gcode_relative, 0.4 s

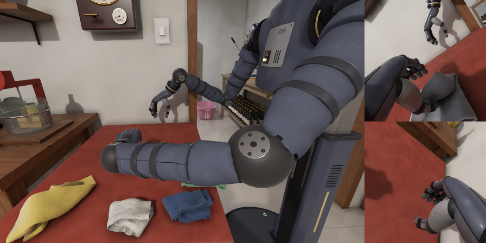R 517 -273 893, 0 -1 -100, 100 -8 0, 42, tips 15 18 124, 21 75 125, 4 75 125, -13 76 122, -28 78 110. L 578 -3 854, 6 -61 -79, -8 79 -61, 62, tips 15 -8 124, 21 -85 125, 4 -85 125, -13 -86 122, -28 -88 109. Base. Camera 417 548 1161, -1 -94 -35, -100 2 -3

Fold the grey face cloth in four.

T1 G91 G1 X0.0 Y0.0 Z0.0 A0.0 B0.0 C0.0 S42.4
T2 G91 G1 X-4.6 Y36.4 Z1.9 A0.6 B0.0 C-0.3 S62.0
